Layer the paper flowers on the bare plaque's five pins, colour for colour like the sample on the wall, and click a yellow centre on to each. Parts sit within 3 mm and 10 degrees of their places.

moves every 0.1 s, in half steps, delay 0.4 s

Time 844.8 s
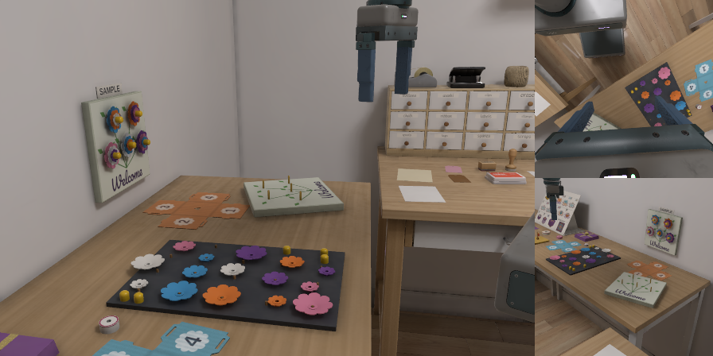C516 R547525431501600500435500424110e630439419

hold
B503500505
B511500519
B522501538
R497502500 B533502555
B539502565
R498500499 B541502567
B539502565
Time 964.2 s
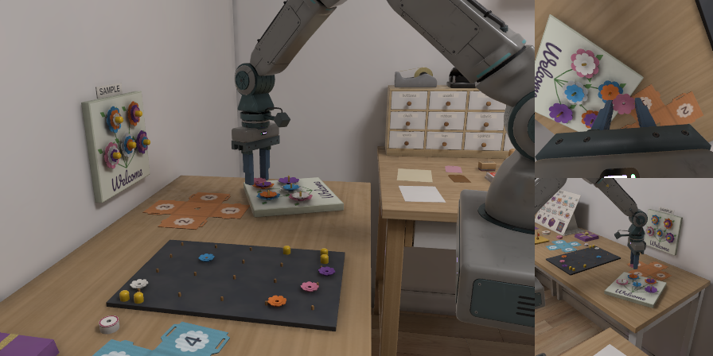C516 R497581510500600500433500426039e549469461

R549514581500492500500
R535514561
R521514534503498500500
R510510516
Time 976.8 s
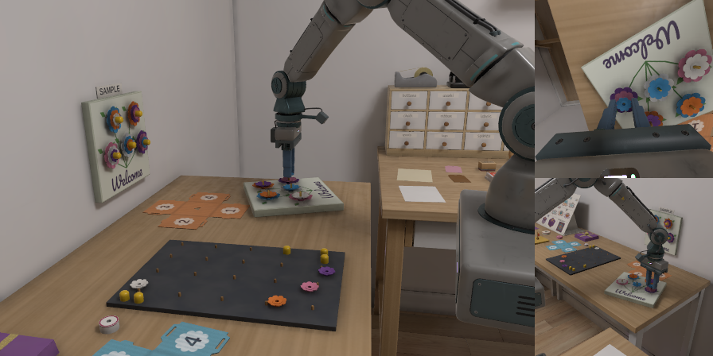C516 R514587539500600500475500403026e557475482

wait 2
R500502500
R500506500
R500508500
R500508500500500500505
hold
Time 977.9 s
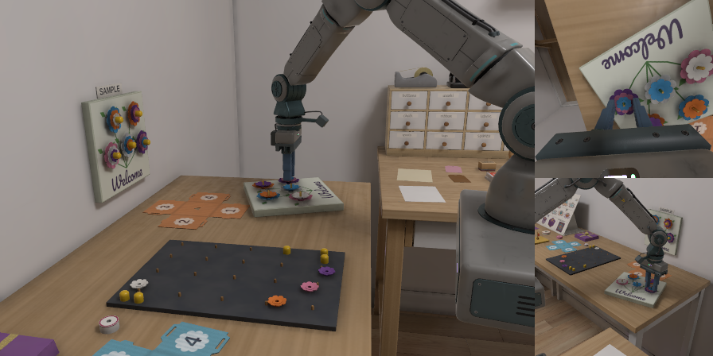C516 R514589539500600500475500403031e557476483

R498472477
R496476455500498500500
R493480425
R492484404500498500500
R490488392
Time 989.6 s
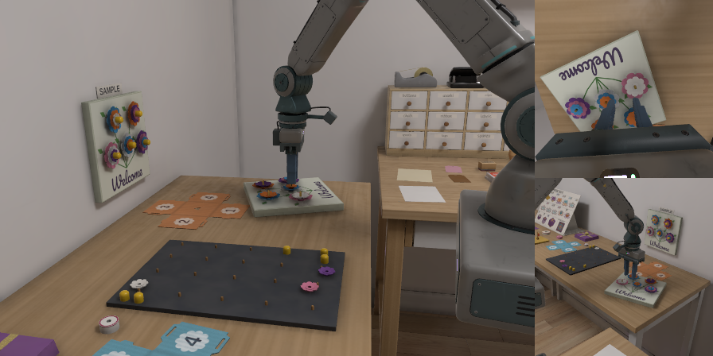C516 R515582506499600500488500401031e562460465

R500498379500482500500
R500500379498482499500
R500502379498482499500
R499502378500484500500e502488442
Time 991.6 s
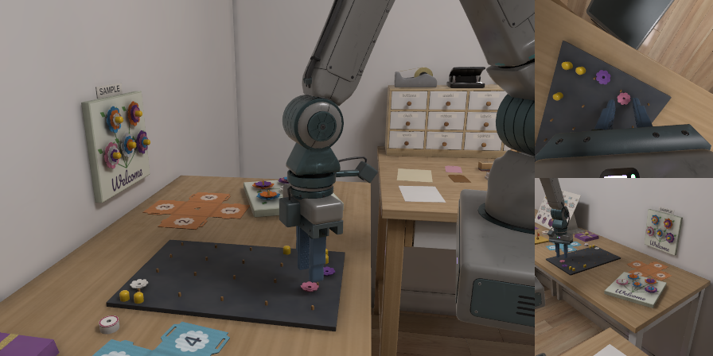C516 R516589409500600500534500406031e559453420

hold
R500510500
R502520501
R502526501
R500524500
R500518500
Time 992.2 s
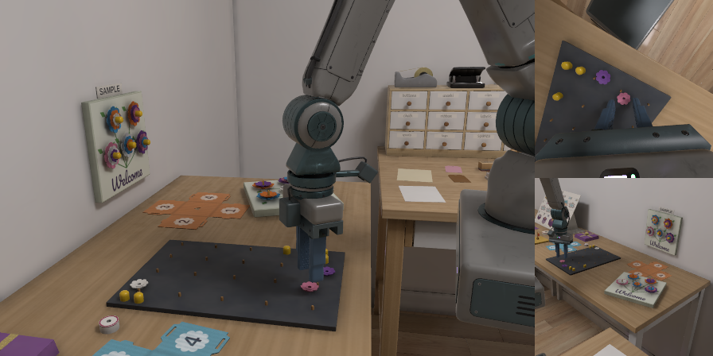C516 R517588409500600500534500406031e559454420

R500512500
R500506500
hold
hold
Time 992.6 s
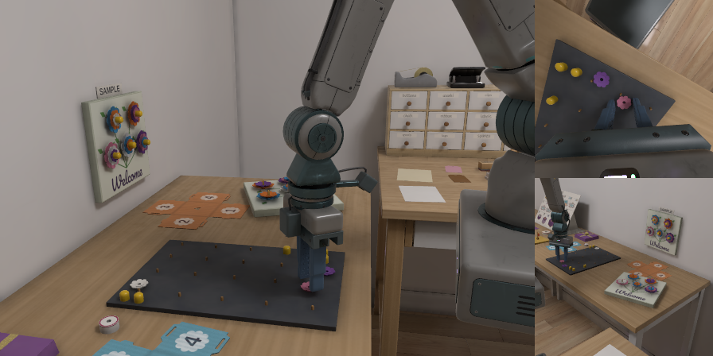C516 R517593409500600500534500406031e555456419

R500500500500500500497
R500500500500500500496
hold
R500500500500500500497
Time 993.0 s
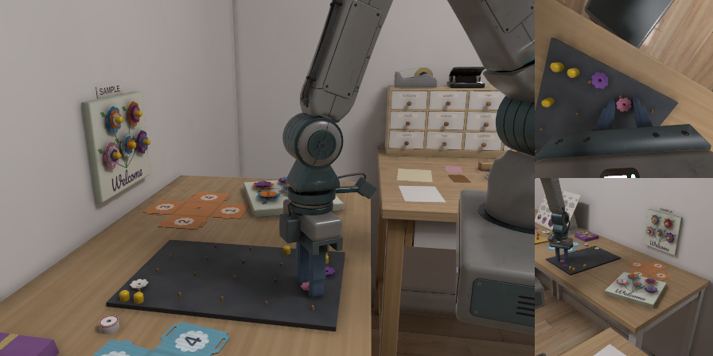C516 R517595409500600500534500406031e555457419

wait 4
R500496500500500500496
R500490500500500500509
R502484501
R502478504
R497468519500506500500
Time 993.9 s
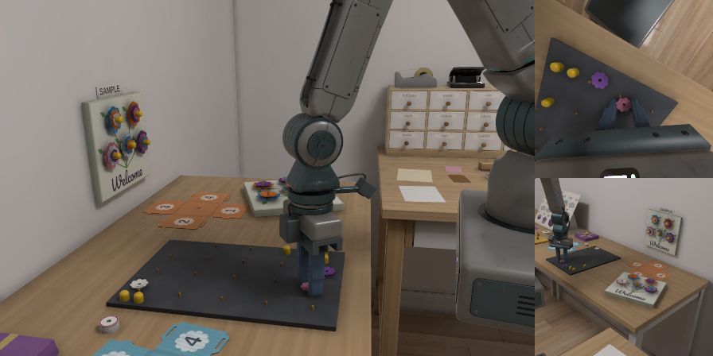C516 R517594409500600500534500406026e555457419

R493460539500512500500
R489464572500516500509
R487470599500518500500
R484478615501518498500
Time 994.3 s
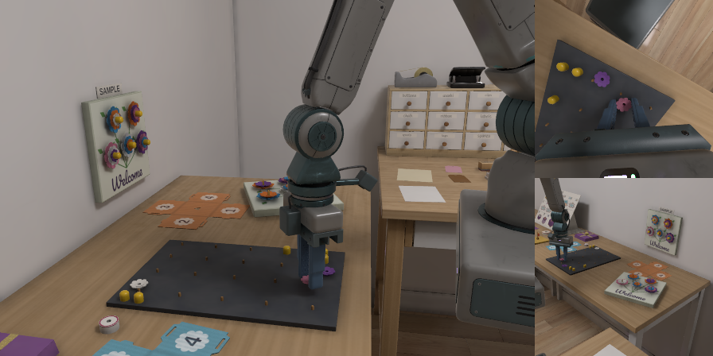C516 R516590411500600500533500406026e558454421

R482482619501518498500
R482488619500518500500
R482490619500516500500
R484492620500516500500
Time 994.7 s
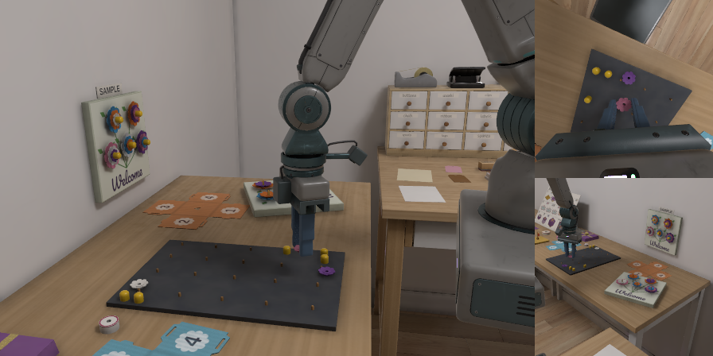C516 R514583428500600500521500402026e562451430

R482492619502516501500
R482494619502516501500
R482496619501514498500
R482498619501514498500
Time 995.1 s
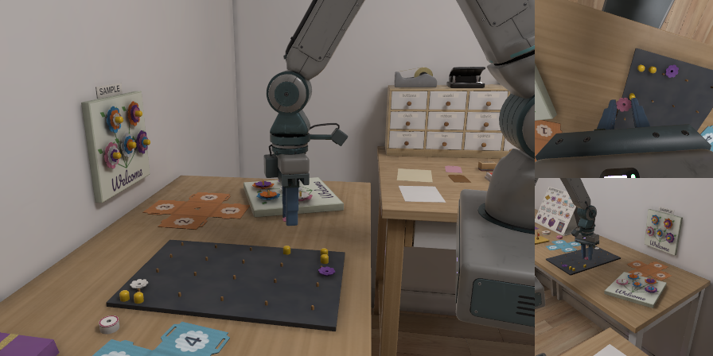C516 R510581453500600499509499400026e562452440

R482500619502514501500
R482500619502516501500
R482500619500516500500
R482504619500514500500
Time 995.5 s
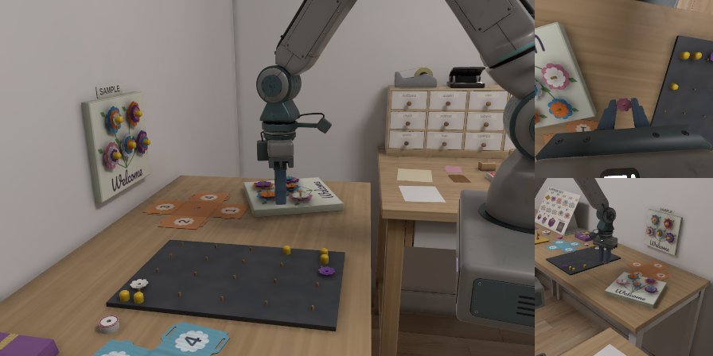C516 R506580477501600500499500400026e559456451

R482506619502514501500
R484508618502514501500
R483510612502514501500
R486514596500512500500e479552546
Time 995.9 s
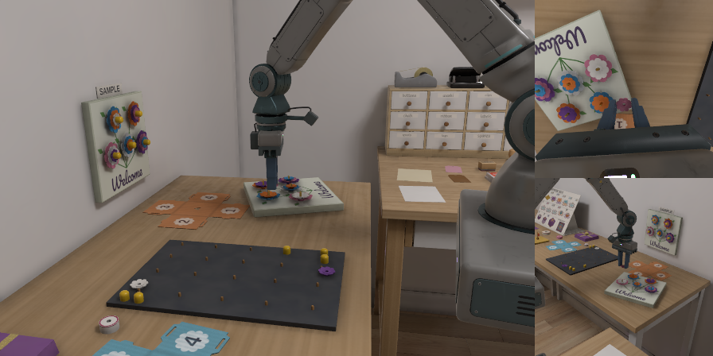C516 R502581501501600499488499401026e555463463

R489516575500508500500
R492514543
R496510520
hold
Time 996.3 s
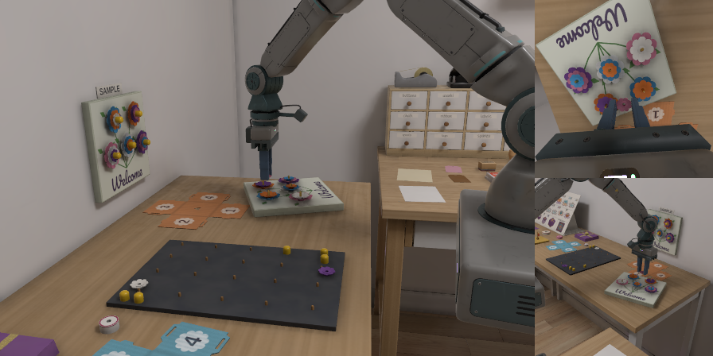C516 R499583524500600499478500402026e551474474

hold
hold
hold
hold
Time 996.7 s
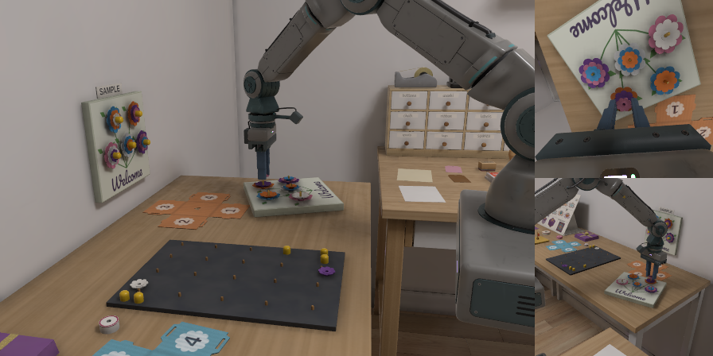C516 R498585530500600500477500403026e550478478

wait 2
R500502500
R500506500
R500506500
R500506500
R500504500
R500506500
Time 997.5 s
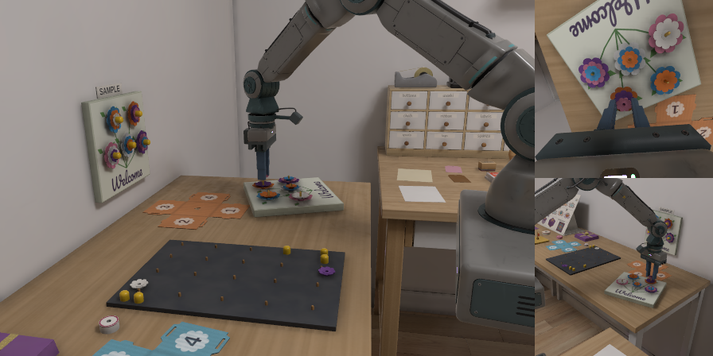C516 R498586530500600500477500403026e550478478

hold
R500504500
hold
R500502500
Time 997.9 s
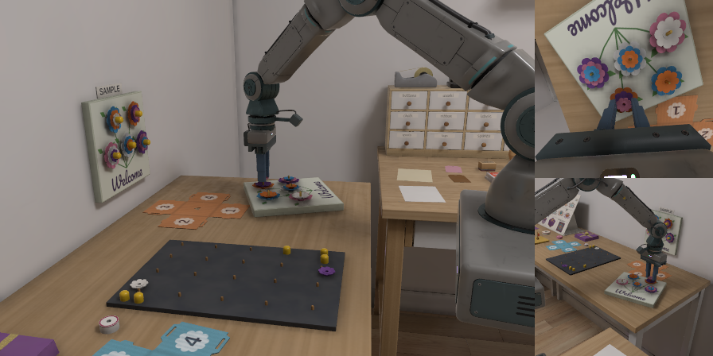C516 R498587530500600500477500403026e549479478

hold
hold
R500504500
R500506500
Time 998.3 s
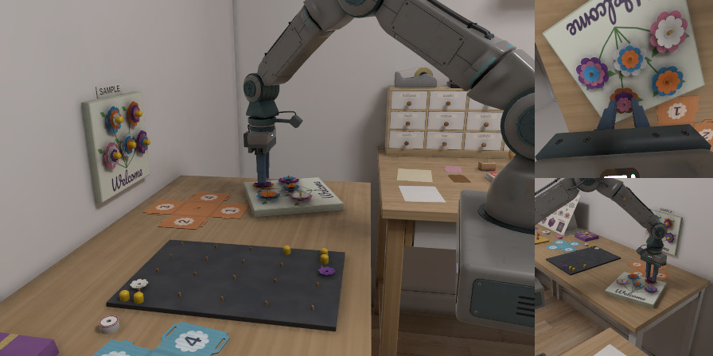C516 R498587530500600500477500403026e549479478

R500508500
R500506500500500500510
R501504498502500501505
hold
R500500500500500500500
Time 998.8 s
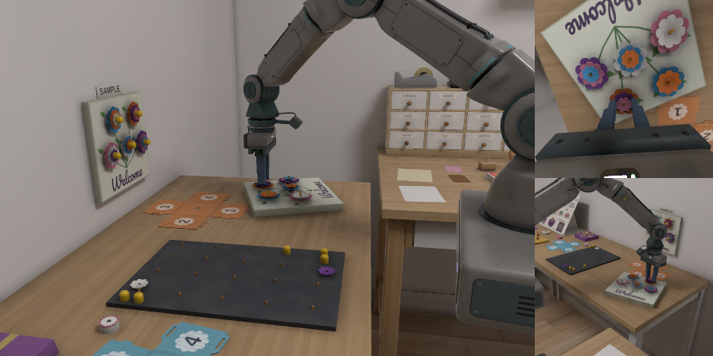C516 R498588530500600500477500403026e549480478

R500500500
hold
hold
R500486500
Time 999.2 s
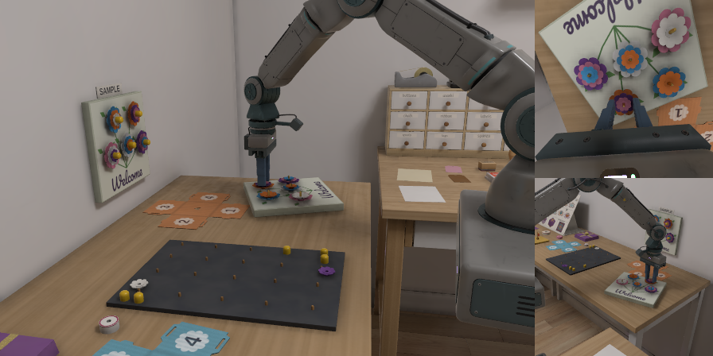C516 R498589530500600500477500403031e549480478

R501474496500502500500
R507468477500506500500
R512474449500510500500
R519478419500512500500
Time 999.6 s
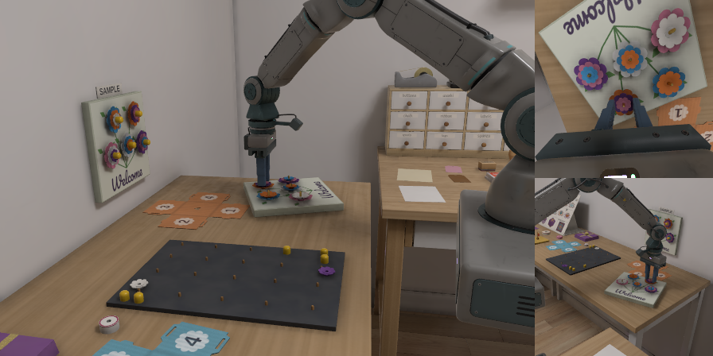C516 R498588530500600500477500403031e549480478

R525482397500514500500
R529486386500514500500
R528492384500514500500
R526496383500512500500
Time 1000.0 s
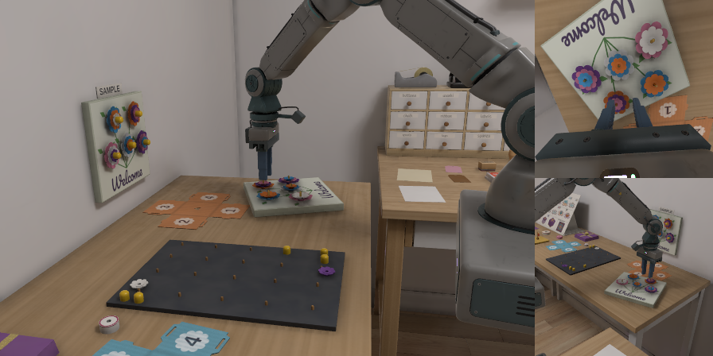C516 R500583520500600500471500404031e552472471

R528496382498512499500
R529498383498512499500
R528500384497512500500
R528502384499512502500
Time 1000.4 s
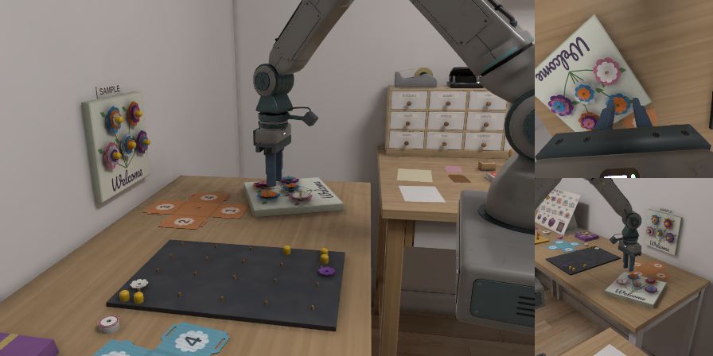C516 R506581497500600501462501407031e556461457

R529502383500512500500
R529504383498512499500
R526506383498510499500
R526508383498510499500
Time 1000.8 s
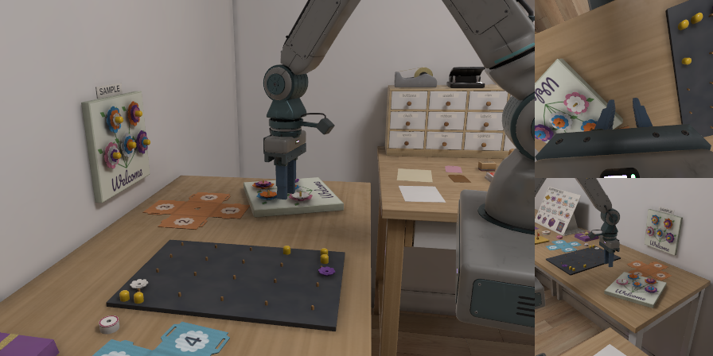C516 R512580473499600500454500411031e561454445

R528510382500512500500
R529514383499512502500
R527518389499510502500
R521522408498508499500
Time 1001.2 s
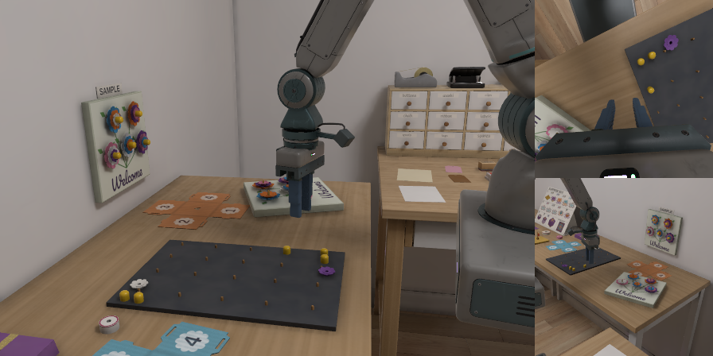C516 R518582449500600500447500415031e565450433

R516524429498506499500
R511522459
R506516481
R501508496
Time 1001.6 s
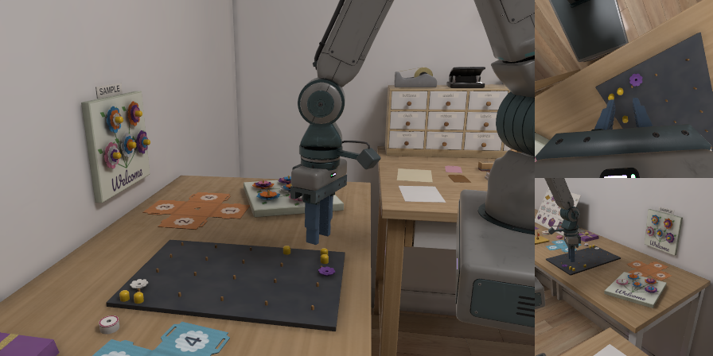C516 R523585427500600501441500419031e566449423

hold
hold
hold
hold
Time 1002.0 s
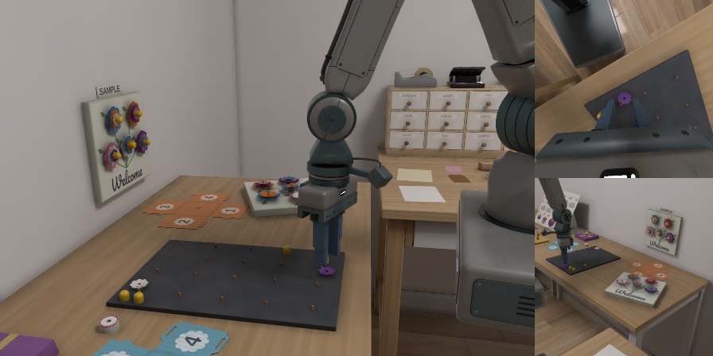C516 R525589422500600500440500420031e564451420

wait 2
R500510500
R500520500
R500526500
R500524500
R500520500
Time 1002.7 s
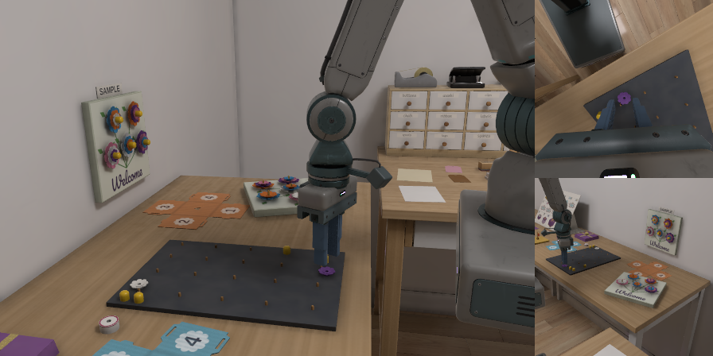C516 R525589422500600500440500420031e564451420

R500514500
hold
hold
R500500500500500500497
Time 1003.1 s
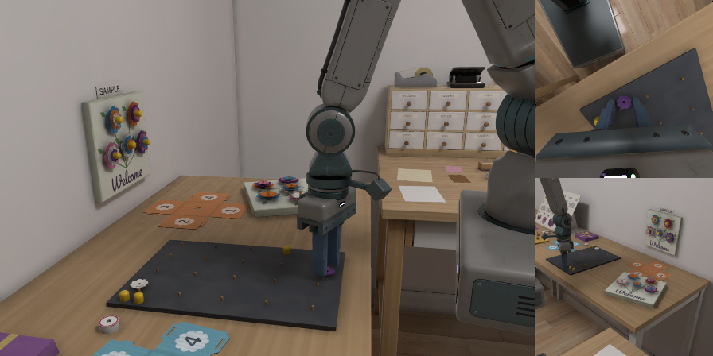C516 R525594422500600500440500420031e559454420

R500500500500500500496
hold
R500500500500500500497
hold
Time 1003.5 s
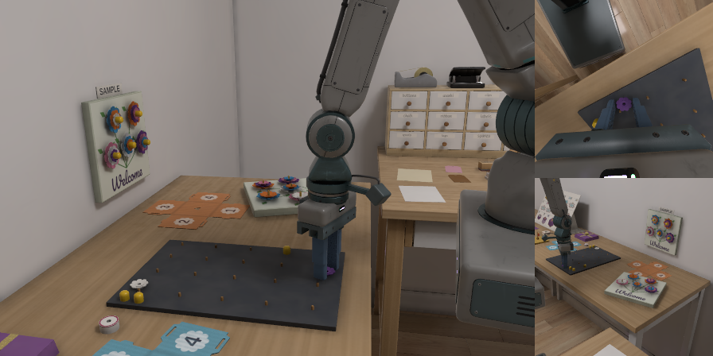C516 R525595422500600500440500420028e558454420

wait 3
R500496500500500500496
R500492500500500500509
R502484501
R500476503
R500464516500504500500
R499458536500508500500
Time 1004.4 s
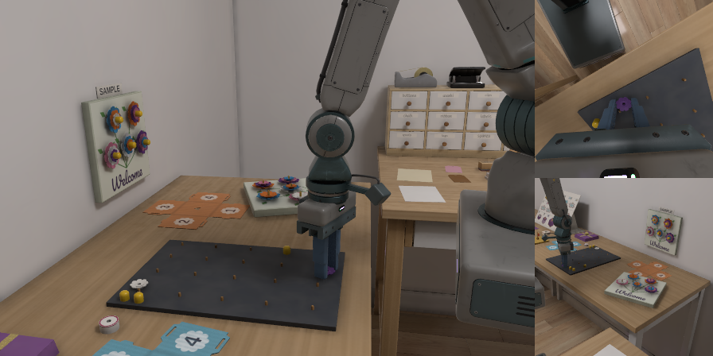C516 R524594422500600500440500420026e559454420

R497458568500514500500
R493464597500516500509
R495474614500518500500
R495482620500516500500
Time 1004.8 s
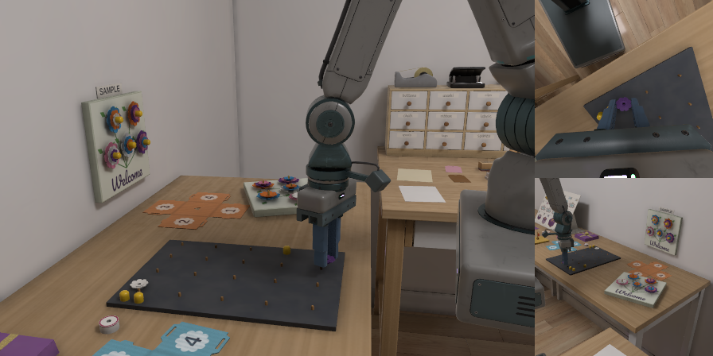C516 R524588425500600500438500421026e565450421

R495488620501516498500
R492490620501516498500
R492494620502516501500
R494496621502514501500
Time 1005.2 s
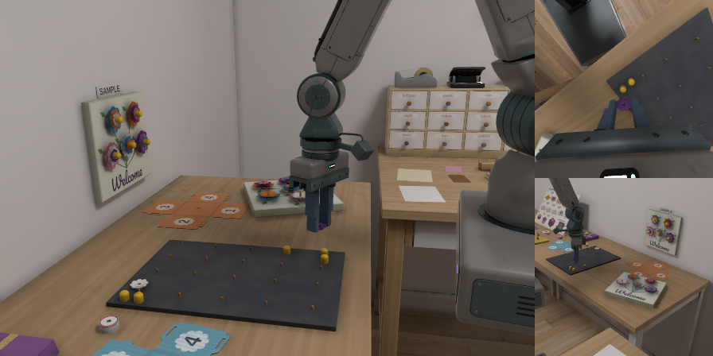C516 R523582446500600499429499429026e568448431

R494500621500514500500
R494502621501514498500e471524549
R494506618501514498500e468528549
R493510613502514501500e471532552
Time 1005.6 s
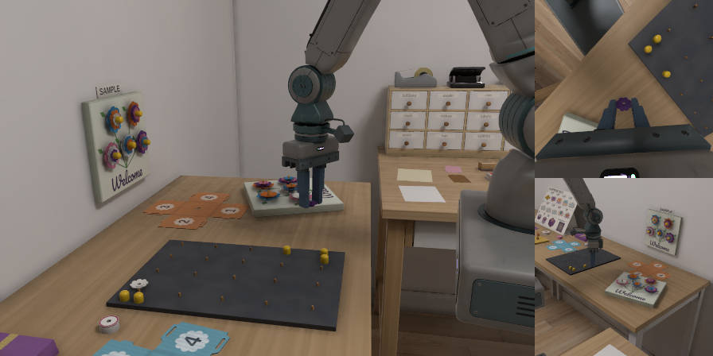C516 R522580470500600500422500437026e565451441

R495516595502512501500
R497516574502508501500
R498514543
R499510520
